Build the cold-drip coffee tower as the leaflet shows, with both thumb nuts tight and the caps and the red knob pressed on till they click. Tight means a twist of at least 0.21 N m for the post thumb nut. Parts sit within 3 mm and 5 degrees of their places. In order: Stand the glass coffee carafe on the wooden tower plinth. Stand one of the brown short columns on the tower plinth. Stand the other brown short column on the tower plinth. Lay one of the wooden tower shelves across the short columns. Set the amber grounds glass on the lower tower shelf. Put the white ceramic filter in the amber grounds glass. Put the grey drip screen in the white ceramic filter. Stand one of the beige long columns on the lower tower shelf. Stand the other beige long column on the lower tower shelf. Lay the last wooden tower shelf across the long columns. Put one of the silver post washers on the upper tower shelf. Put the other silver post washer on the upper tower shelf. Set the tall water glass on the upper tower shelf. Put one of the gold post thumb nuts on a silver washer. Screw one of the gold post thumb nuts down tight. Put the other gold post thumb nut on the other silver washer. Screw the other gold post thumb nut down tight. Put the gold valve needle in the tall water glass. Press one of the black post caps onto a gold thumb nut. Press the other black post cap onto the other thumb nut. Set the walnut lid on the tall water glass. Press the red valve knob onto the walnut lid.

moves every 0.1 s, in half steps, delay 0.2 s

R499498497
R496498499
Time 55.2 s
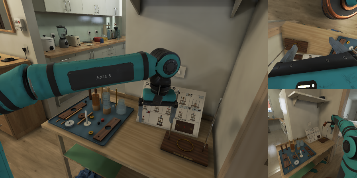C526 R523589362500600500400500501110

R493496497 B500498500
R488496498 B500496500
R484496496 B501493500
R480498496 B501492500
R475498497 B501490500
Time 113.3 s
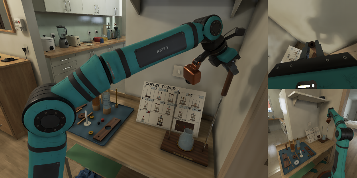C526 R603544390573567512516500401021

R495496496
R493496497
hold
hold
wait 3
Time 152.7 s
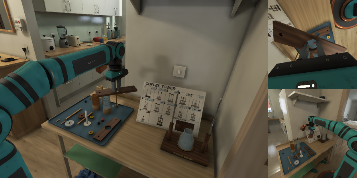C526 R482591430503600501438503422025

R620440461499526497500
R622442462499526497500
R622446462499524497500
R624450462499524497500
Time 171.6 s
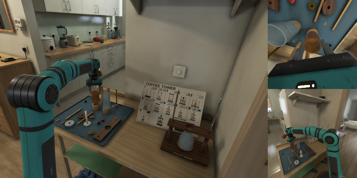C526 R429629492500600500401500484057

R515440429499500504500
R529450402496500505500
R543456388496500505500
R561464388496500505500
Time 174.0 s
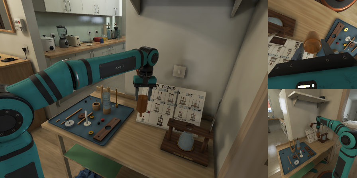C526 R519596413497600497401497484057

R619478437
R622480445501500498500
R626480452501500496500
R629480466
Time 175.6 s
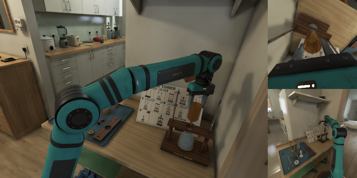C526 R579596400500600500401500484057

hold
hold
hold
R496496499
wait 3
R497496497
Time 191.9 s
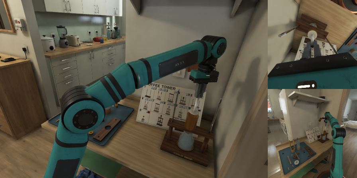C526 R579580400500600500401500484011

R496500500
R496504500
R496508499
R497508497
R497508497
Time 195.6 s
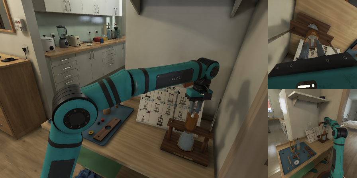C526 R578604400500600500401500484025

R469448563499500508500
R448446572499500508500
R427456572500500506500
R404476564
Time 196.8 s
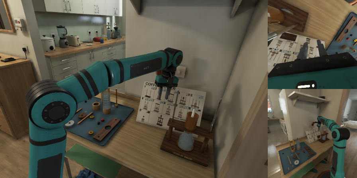C526 R537601425494600499402494484033

R375544512503500499505
R375544512
R375544512503500499506
R376546514
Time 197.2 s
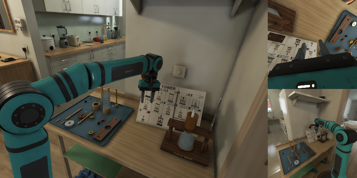C526 R515609428495600499401495484044

R375546514500500500505
R375546512
R375546512500500500506
R375546512503500499500
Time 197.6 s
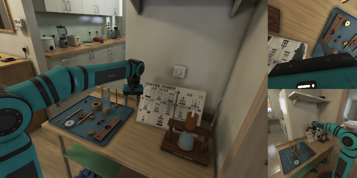C526 R494618430496600499401496484055

R375546512503500499505
R375546512
R377546512
R377548512
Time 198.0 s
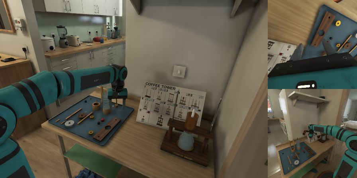C526 R472626433497600499401497484066

R377546512500500500500
R375546512
R376546514503500499500
R376548514
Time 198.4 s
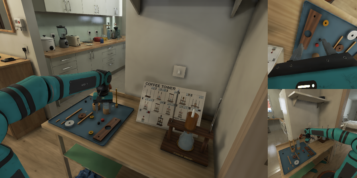C526 R451635435498600499401498484066

R377548512
R377548512500500500500
R377548512500500500500
R376548514
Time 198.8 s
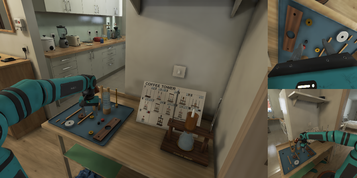C526 R429644438499600500401499484066

R379548513502500501500
R391544511
R408538511
R432528508500500500500
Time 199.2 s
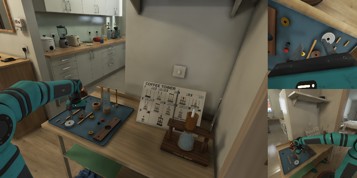C526 R408653440500600500401500484066

R453520505
R476508501
R489502500
hold
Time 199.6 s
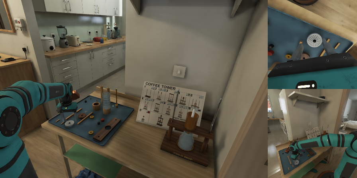C526 R396658442501600500401501483066

hold
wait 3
R503498499
hold
R503498499
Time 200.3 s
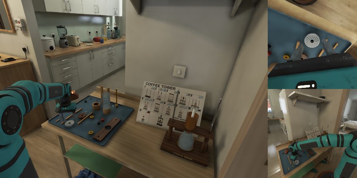C526 R395658442500600500401500483066

hold
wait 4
R501510498
R501522498
R501532498
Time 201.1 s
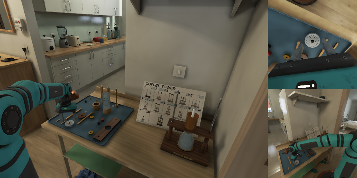C526 R396659442500600500401500483066

R501530498
R501518498
R501508498
hold
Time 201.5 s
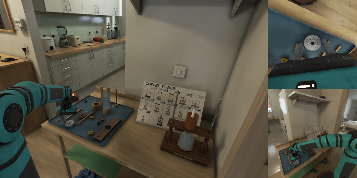C526 R396664442500600500401500483066

R501498498500498500481
hold
hold
hold
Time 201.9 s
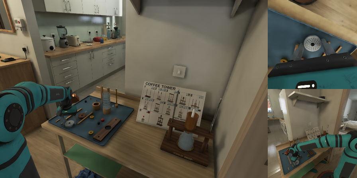C526 R396664442500600500402500483056

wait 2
R501482498
R503464497
R518442492
R540432485
R571428478
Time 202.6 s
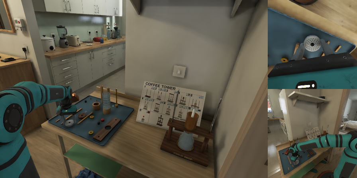C526 R396661442500600500402500483056

R595432470500502500500
R613438464
R620440463
R622444462
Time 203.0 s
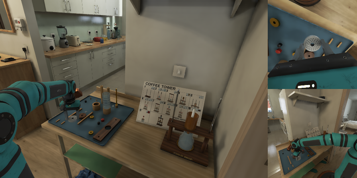C526 R408649438499600500401499483056

R622446462
R623448460
R625448461
R625448461
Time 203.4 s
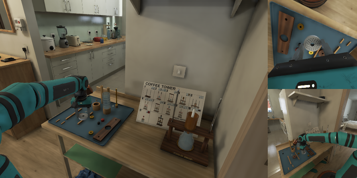C526 R429640432499600500401499483056

R625448461
R625448461
R625448461
R625450461
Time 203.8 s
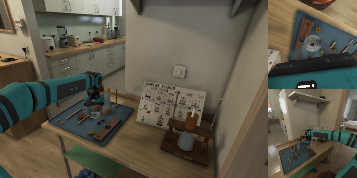C526 R451631425499600500401499483056

R625450461
R625450461
R625450461
R625450461
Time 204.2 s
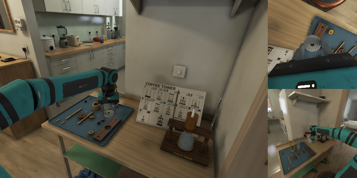C526 R473622418499600501401499483056

R625450461
R625450461
R626450463
R626450463
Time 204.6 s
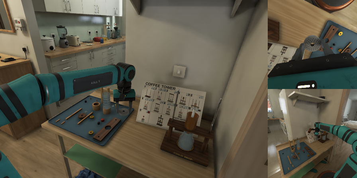C526 R494613411499600501401499483056

R626452463
R626452463
R626452463
R625452465
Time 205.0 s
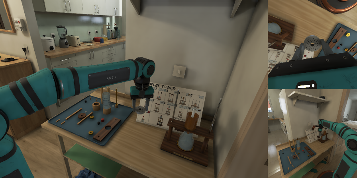C526 R516605405499600501401499483056

R626454468
R629454473
R630456480
R631458489
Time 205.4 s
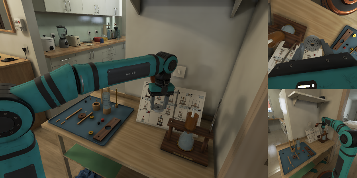C526 R538597399499600501401500483056

R630462497
R626470506
R618478511
R593496515
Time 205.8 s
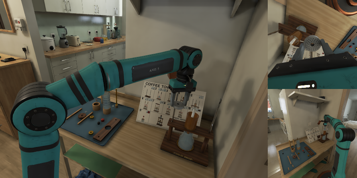C526 R561590397499600500401500483056

R568514513
R538526508
R516528504
R503520499
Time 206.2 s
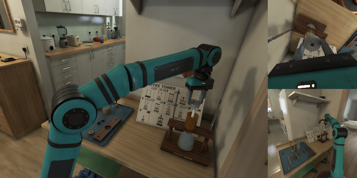C526 R577590399500600500401500484056

hold
hold
hold
R498496499
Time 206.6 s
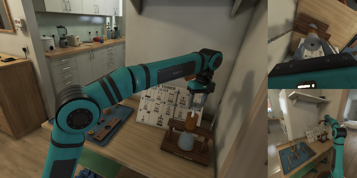C526 R579594400500600500401500483056

hold
hold
R496496499
hold
hold
R496496499
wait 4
R497498497
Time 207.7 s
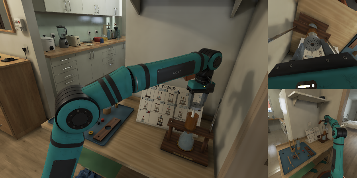C526 R578594400500600500401500483056

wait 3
R499498497
R499502497500502500500
R499506497
R497510497
R497510497
R497510497
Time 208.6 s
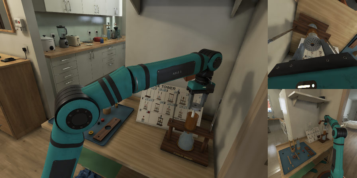C526 R578595400500600500401500484056

R499510497
R498510499
R498510499
R498510499
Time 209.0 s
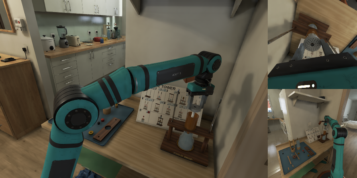C526 R578597400500600500401500484056

R499510497
R499510497
R499510497
R499510497
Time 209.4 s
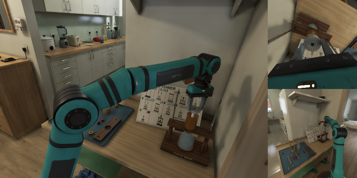C526 R578599400500600500401500484056

R497510497
R497510497
R496510499
R498510499
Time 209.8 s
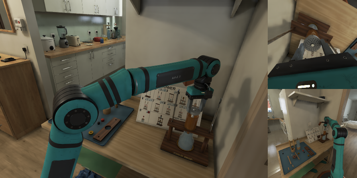C526 R578602400500600500401500484056

R498510499
R499510497
R499510497
R499510497
